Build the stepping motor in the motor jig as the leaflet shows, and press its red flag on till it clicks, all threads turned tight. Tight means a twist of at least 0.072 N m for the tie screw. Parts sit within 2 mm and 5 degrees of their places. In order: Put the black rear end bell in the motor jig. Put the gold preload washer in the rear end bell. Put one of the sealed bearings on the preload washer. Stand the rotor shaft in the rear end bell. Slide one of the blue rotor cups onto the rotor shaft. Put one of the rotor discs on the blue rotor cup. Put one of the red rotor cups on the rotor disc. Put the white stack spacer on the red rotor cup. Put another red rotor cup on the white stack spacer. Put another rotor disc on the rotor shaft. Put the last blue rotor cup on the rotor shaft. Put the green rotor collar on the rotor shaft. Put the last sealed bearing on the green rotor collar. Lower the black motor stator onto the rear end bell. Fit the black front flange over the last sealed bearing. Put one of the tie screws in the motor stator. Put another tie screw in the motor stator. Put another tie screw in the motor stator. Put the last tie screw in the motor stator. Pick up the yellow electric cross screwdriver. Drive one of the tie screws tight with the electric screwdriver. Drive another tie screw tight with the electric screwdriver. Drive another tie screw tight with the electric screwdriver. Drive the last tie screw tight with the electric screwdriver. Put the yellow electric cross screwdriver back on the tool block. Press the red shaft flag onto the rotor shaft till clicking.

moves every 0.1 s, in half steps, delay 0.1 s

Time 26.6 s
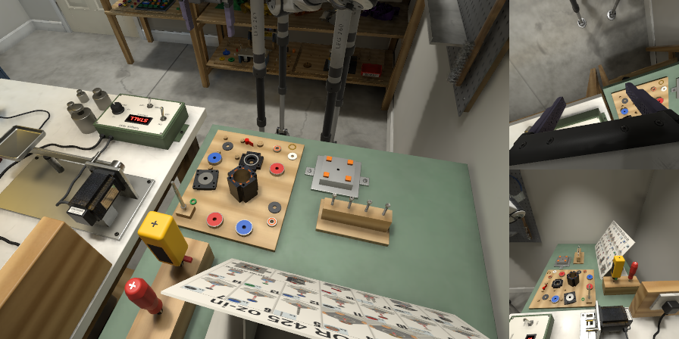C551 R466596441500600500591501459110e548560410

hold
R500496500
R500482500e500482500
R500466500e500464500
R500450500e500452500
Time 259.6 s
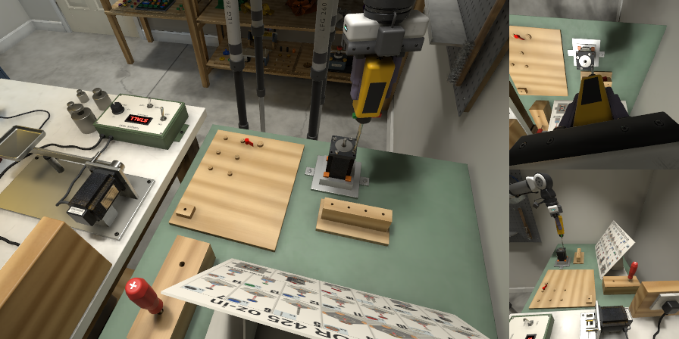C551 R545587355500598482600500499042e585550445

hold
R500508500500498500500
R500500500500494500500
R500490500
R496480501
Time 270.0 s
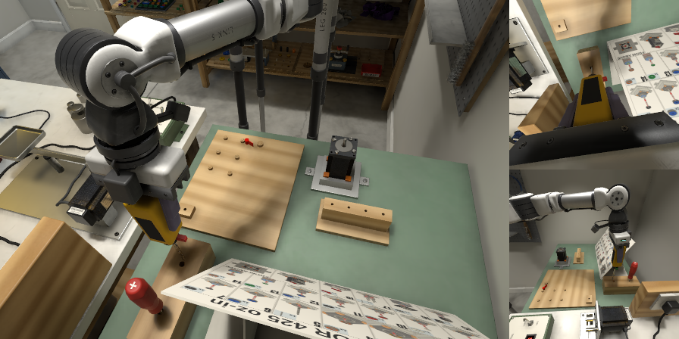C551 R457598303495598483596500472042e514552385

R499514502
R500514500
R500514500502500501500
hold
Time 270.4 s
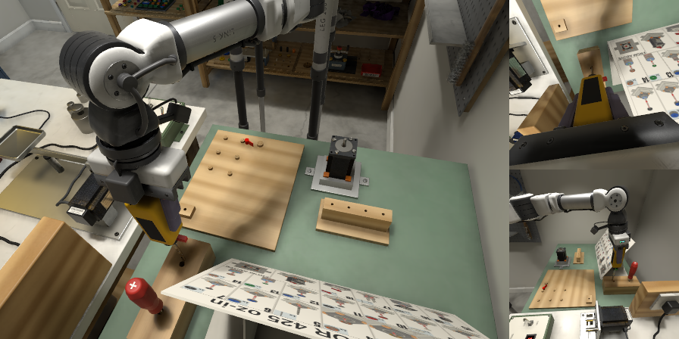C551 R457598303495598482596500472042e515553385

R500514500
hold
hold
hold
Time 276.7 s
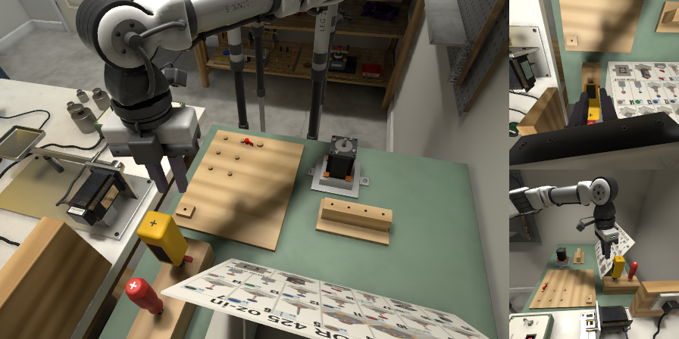C551 R462595318500599486600500500021e528548389

R534550604508450502500
R533552601508452502500
R533552601508452502500
R531554601507452504500
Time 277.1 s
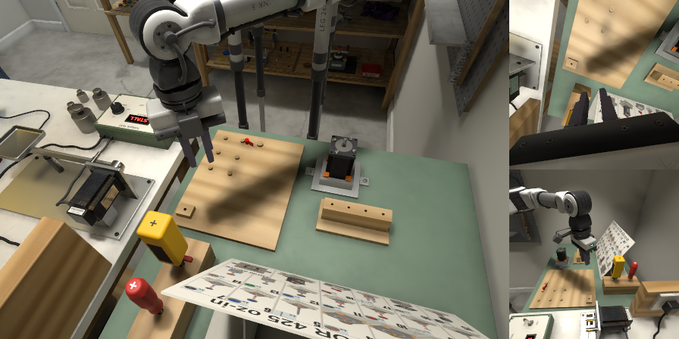C551 R470604339503599491594500534021e543548395

R531556599507452504500
R531558599507452504500
R532558597505454504500
R530560596505454506500
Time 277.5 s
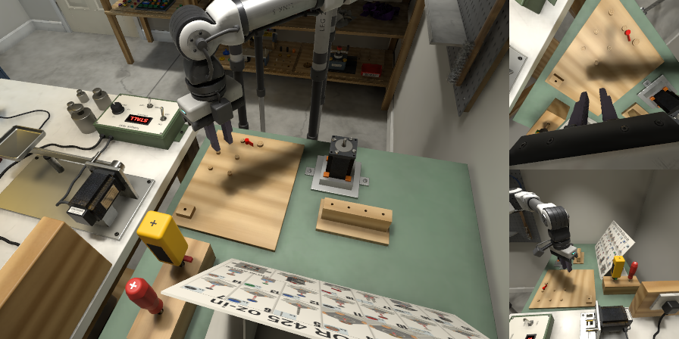C551 R476616359503600496577500564021e555549403

R528560594505456506500
R527562591505464504500
R527560585503474503500
R521556569501486502500
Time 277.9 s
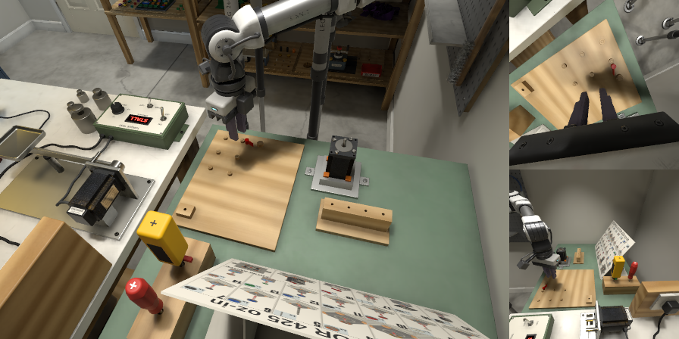C551 R482628379501600499555500583021e566553411

R516550553502494501500
R510538530
R505526512
R501514502
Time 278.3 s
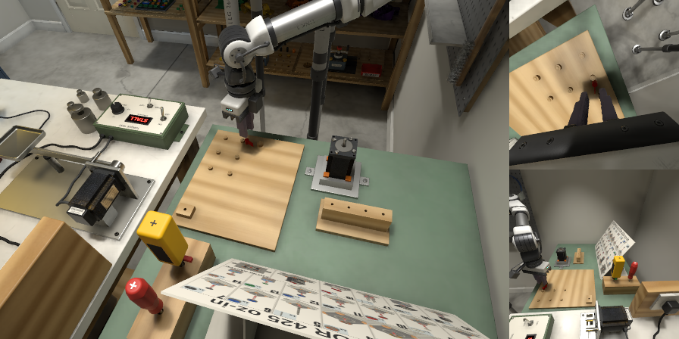C551 R486638390500600500549500587021e570556415

hold
hold
hold
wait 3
R501508498
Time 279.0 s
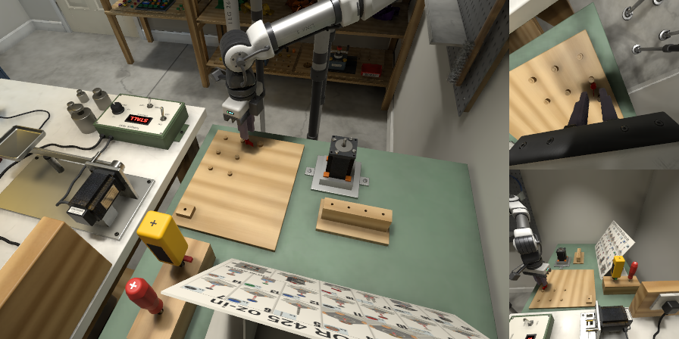C551 R486640390500600500549500587021e570557415

R501518498
R500530500
R500536500
R500530500
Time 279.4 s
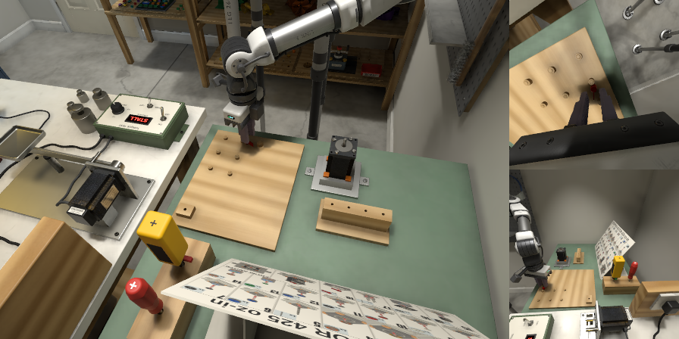C551 R486644390500600500549500587021e570559414

R500520500
R500510500
hold
hold
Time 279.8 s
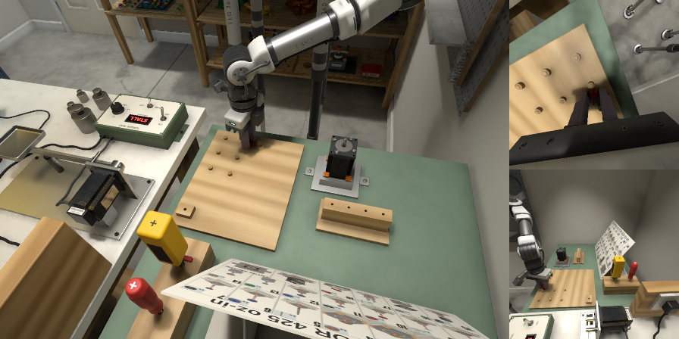C551 R486648390500600500549500587021e570562413

R500500500500500500488
hold
hold
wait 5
R500488500
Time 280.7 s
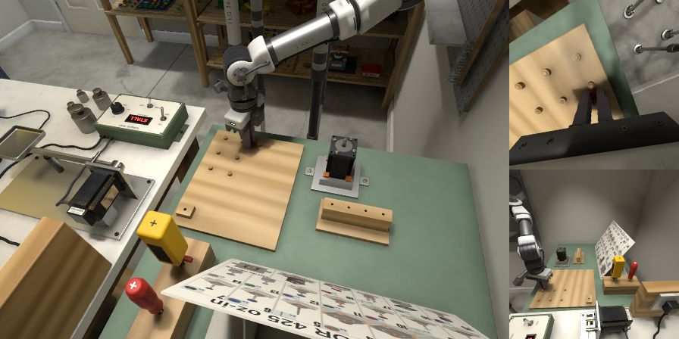C551 R486648390500600500549500587011e570562413

R502476501500498500500
R509462497500480500500
R520456489500458500500
R530456484500436500500
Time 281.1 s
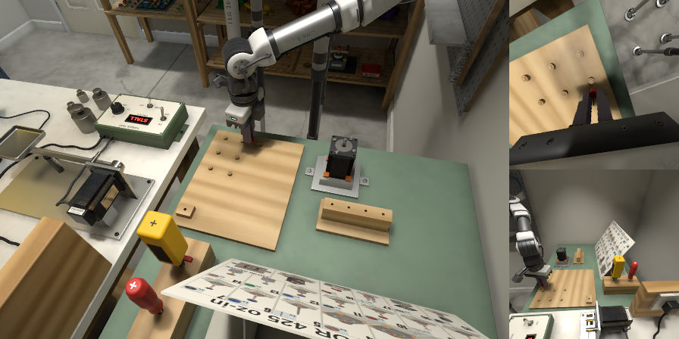C551 R487642389500600500541500591011e570559414

R535460479500422500500
R540464478498414499500
R542466477498412499500
R540470478500412500500
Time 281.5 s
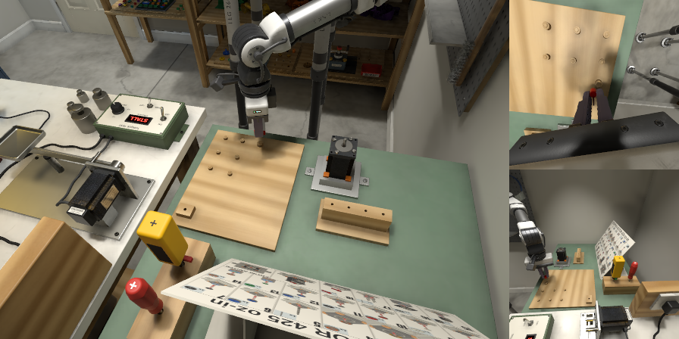C551 R495634385500600500487500599011e574554421

R540472478500412500500
R540472478500412500500
R540474478500412500500
R540474478500414500500
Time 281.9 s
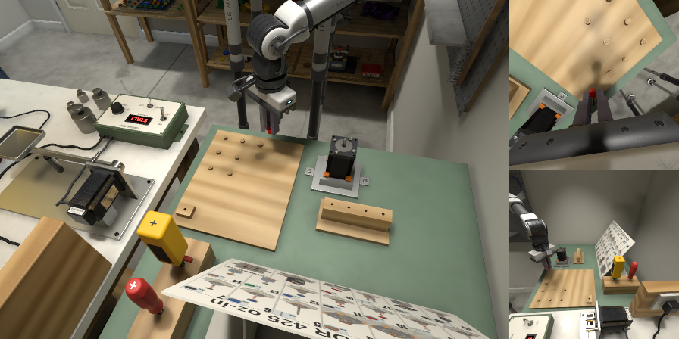C551 R503628381500600500432500573011e577549428

R540476476498414499500
R540476476499412498500e506480523
R540478478500412500500e511502520
R540478478500412500500e515514519
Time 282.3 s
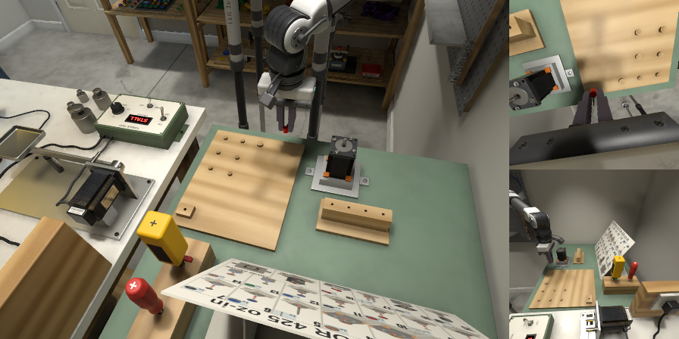C551 R511623376500600500402500520011e578544433

R542478479500412500500e509504517
R540478476500414500500
R540480476498414499500e504496514
R540482478499412498500e509510511
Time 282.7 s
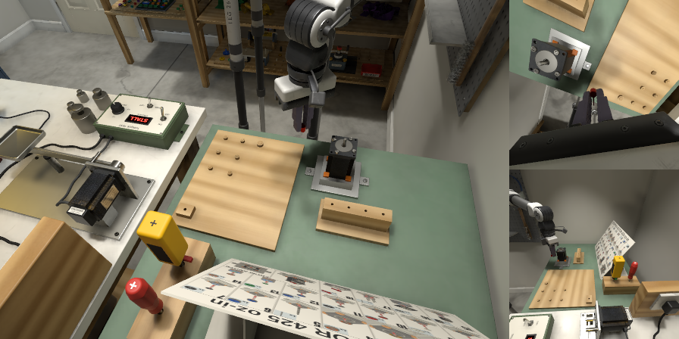C551 R519619371500600500409500459011e580544437

R542482479500412500500
R540482478500412500500
R540484478500414500500e497484510
R538486478500416500500e505510506
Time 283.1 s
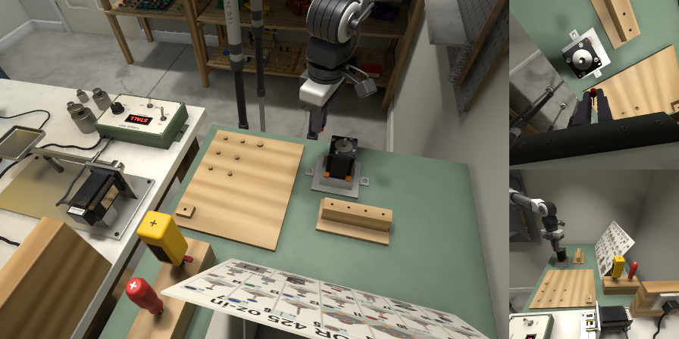C551 R527615367500600500450500414011e581544439

R540488478500424500500e507516504
R542492477501452498500e504508501
R542498479501480498500
R528508483
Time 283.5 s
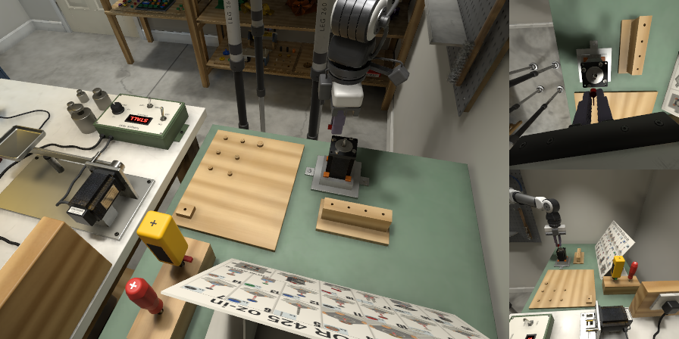C551 R536613362500600500491500400011e582545440

R513514491
R503512497
hold
hold
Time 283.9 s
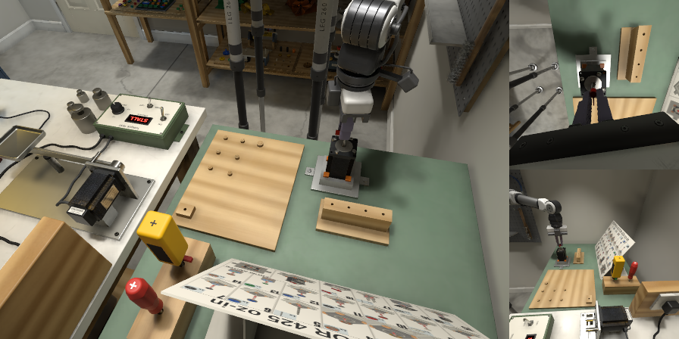C551 R539615360500600500492500400011e582547439

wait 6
R502504501
R501510502500502500500
R501514502
R500514500
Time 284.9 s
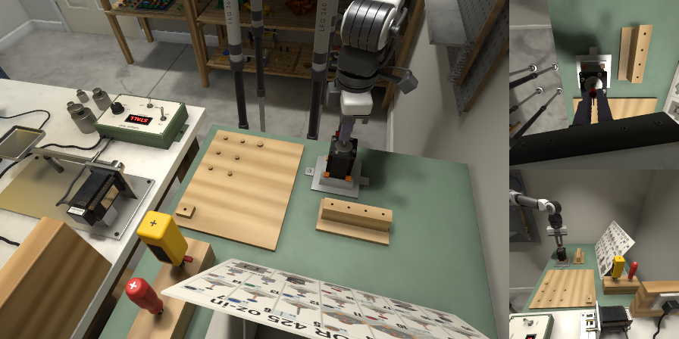C551 R539616361500600500491500400011e583547440

R500512500
R500510500
R500506500
hold
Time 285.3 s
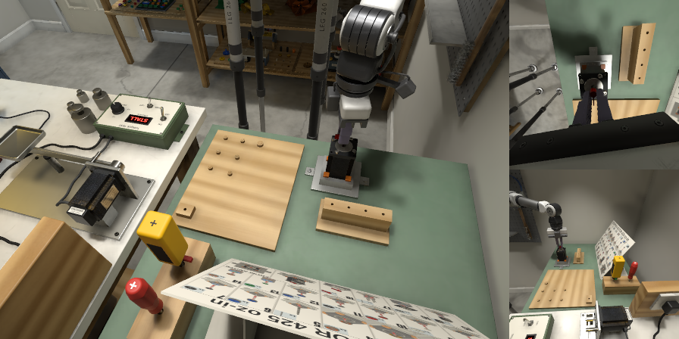C551 R539619361500600500491500400011e583548439

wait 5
R500508500
R500514500500502500500
R500516500
R500514500
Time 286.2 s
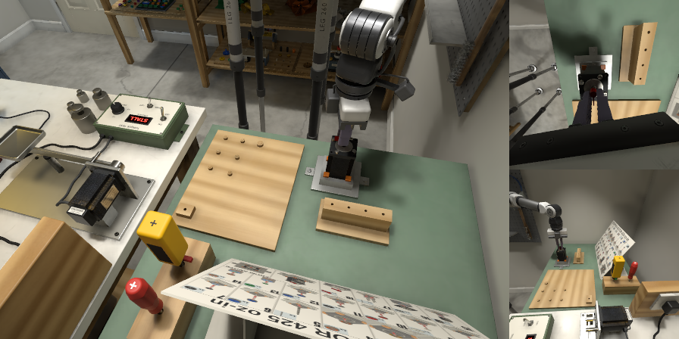C551 R539620361500600500490500400011e583549439

hold
hold
hold
hold
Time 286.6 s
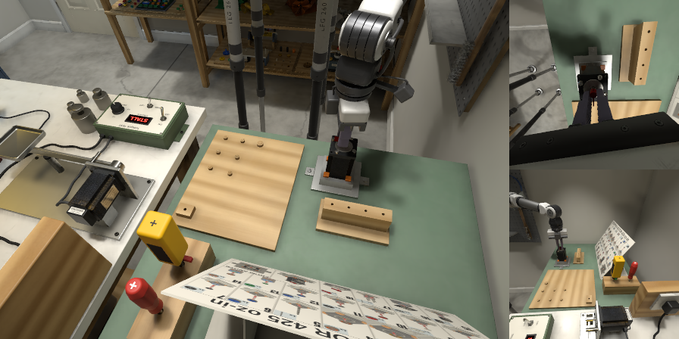C551 R539621361500600500490500401011e583549439

R500506500
R500502500500500500509
hold
hold
hold
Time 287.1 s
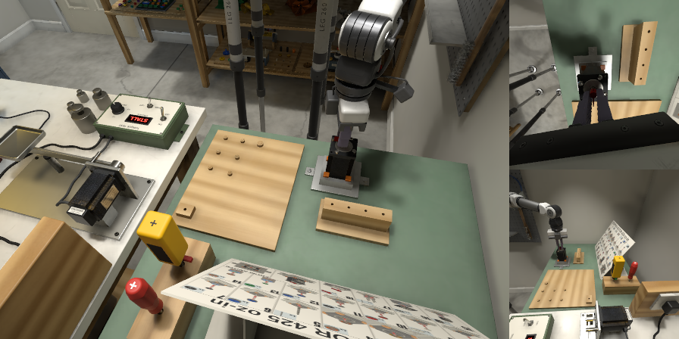C551 R539621361500600500490500401011e583549439

hold
hold
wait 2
R500490500
R500480500
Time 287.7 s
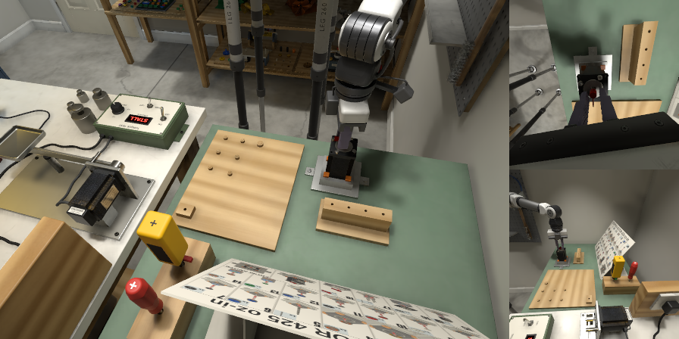C551 R539621361500600500490500401020e583549439

R500476500
R502482501500500500480
R506488500
R511496499
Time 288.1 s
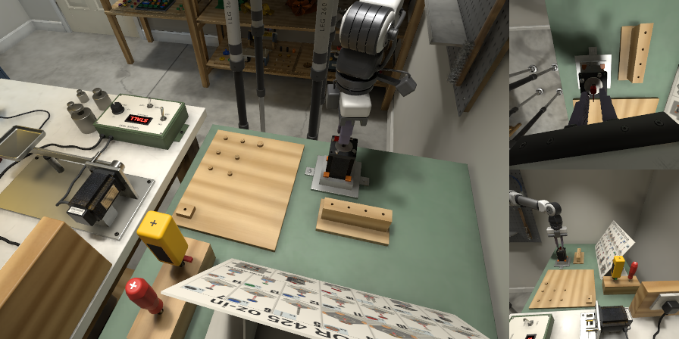C551 R539617361500600500490500401020e583547440

hold
hold
hold
hold
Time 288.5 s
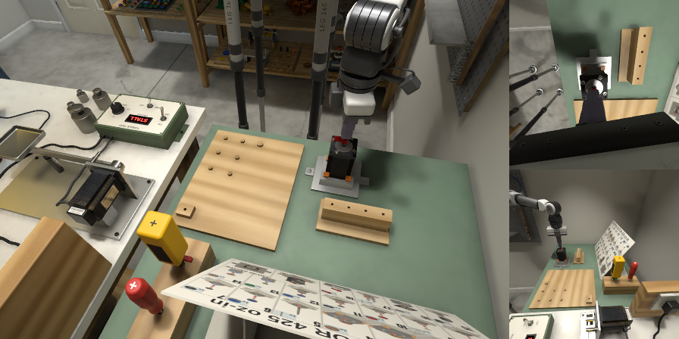C551 R540616361500600500490500401000e583547440

R500504500
R500510500
R500516500
R500516500
R500520500
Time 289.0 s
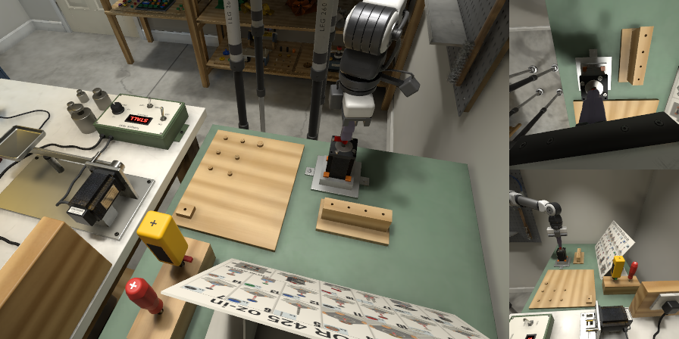C551 R540618360500600500490500401000e583548440

R500526500
hold
hold
hold
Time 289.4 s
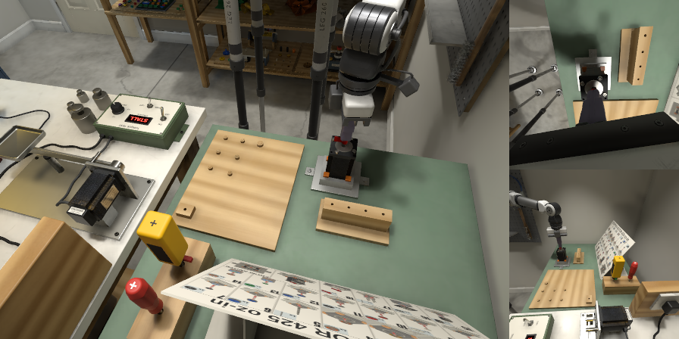C551 R540618361501600499490499401000e583548440

R500516500
R500510500
R500502500
R500496500500500500540
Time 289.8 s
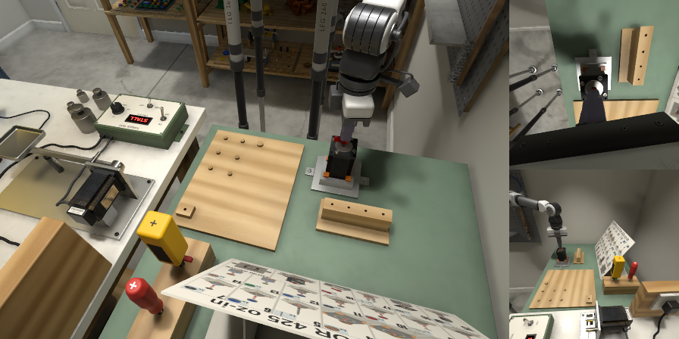C551 R540618361500600500490500401000e583548440

R500490500500500500540
R500480500500500500540
R500466500500500500540
R500452500500500500540
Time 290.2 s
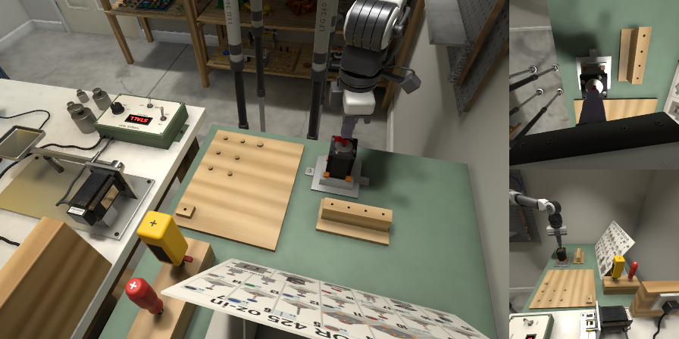C551 R540615361500600500490500401003e583547440

R502450501500500500540
R500454500500500500535
R500468500
R500480500
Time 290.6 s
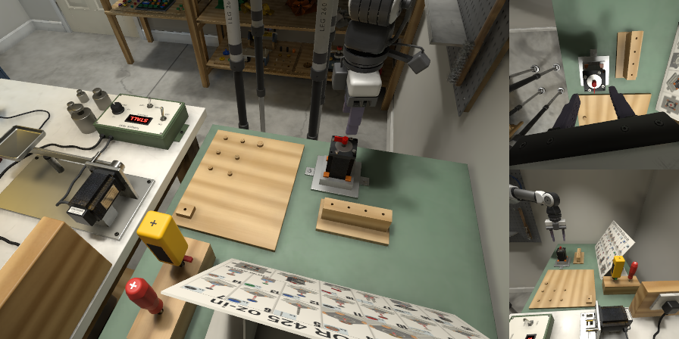C551 R540605361501600500490500401059e582542442

R500492500
R500496500
hold
hold
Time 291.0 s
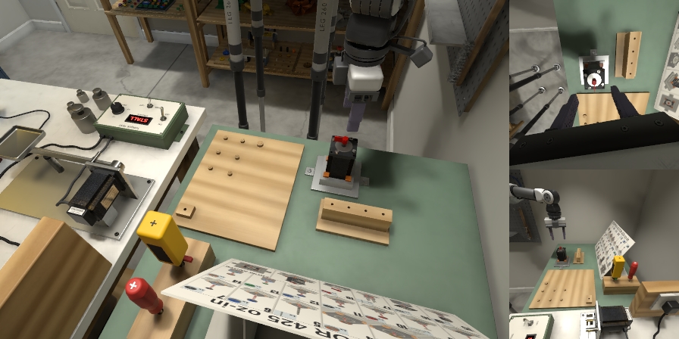C551 R540603361500600500490500401060e581541442

hold
hold
hold
hold
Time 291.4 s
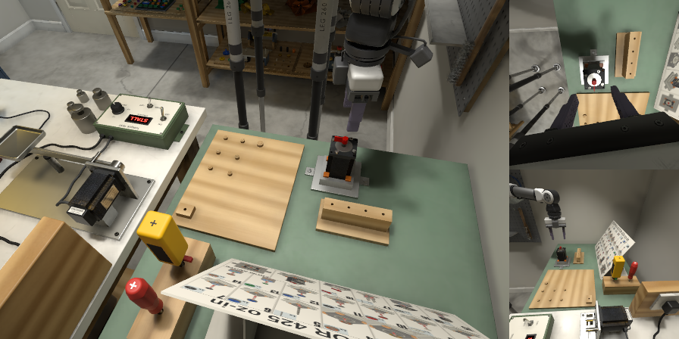C551 R540603361500600500490500401060e581541442

hold
hold
hold
hold
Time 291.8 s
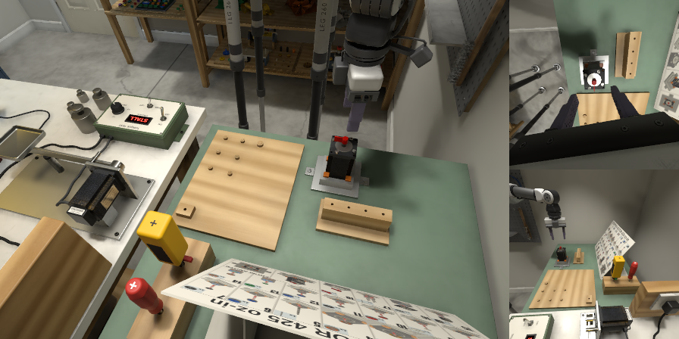C551 R540603361500600500490500401060e581541442

done
